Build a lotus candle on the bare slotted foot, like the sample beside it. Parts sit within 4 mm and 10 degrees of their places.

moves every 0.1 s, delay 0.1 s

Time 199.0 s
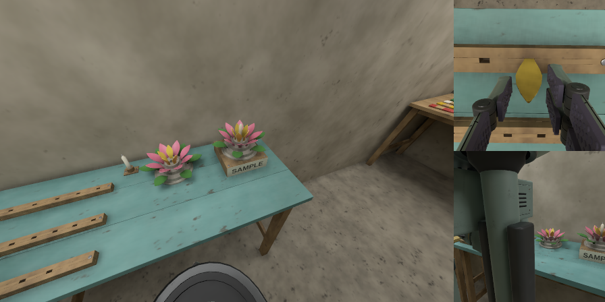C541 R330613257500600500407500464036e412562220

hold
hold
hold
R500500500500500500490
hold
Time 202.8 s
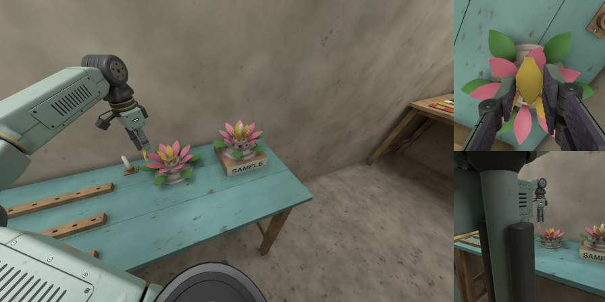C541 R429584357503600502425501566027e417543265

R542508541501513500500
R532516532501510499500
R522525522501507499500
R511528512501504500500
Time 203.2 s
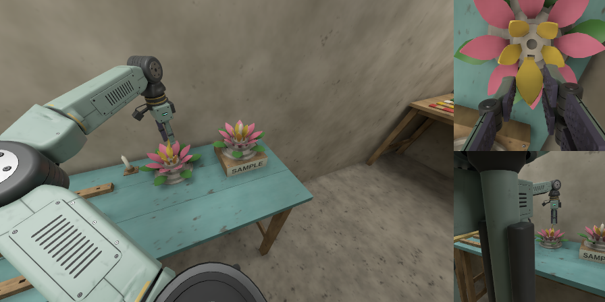C541 R445589372503600501437501577027e423545284

R505526504
R501519501
R499512500
R499506500
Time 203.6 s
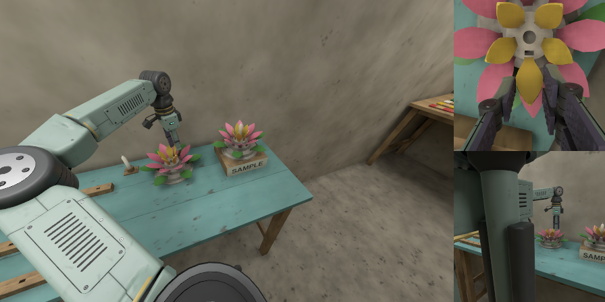C541 R447598374503600502439500579027e422549286

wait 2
R500500500
hold
R500501499500501501500
R500503498500502501500
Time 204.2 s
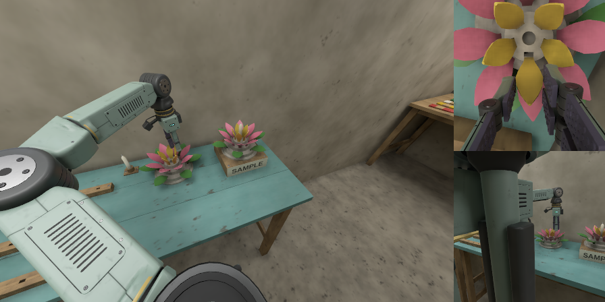C541 R447599374503600502439500579027e422550286

R500505498500502501500
R499506499500501501500
R499506500
R500505500
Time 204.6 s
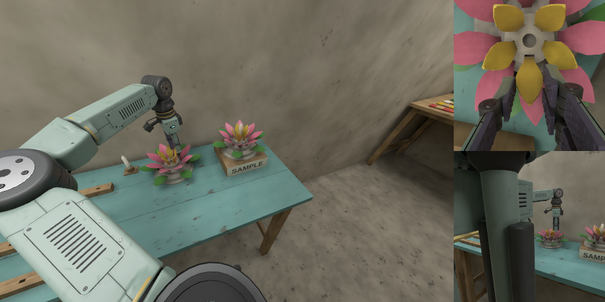C541 R447601374502600502441499580027e421550286

R500503500
R500502500
hold
hold
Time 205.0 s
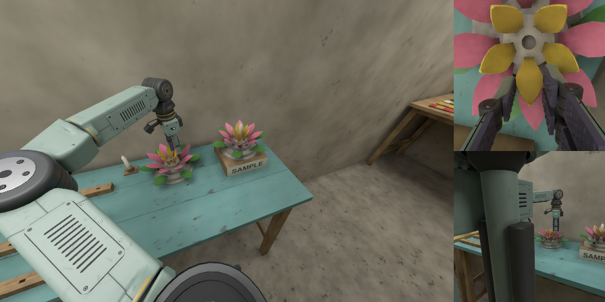C541 R447603374502600502440499580027e421551286

hold
R500502500
R500505500
R500506499e498506500
R500504499
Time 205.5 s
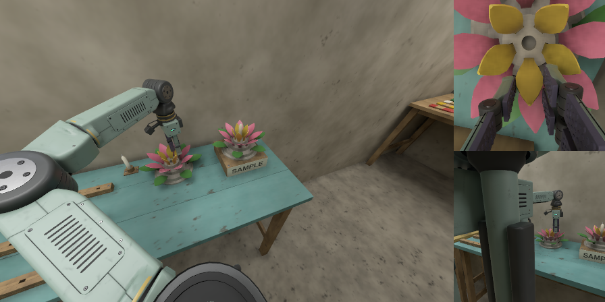C541 R447604374502600502440499580027e421551286

R500503500
R500501500500500500503
R500501500
R500500500
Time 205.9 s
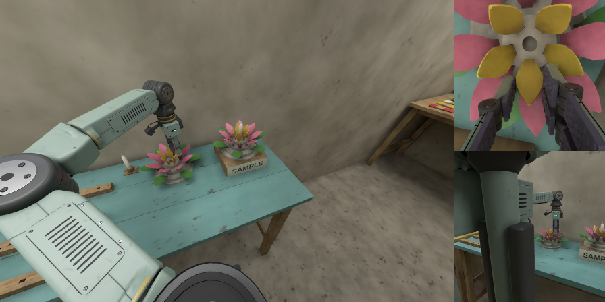C541 R447605373502600502440499580029e420552286

R499496501
R500491501
R500482500
R500477500
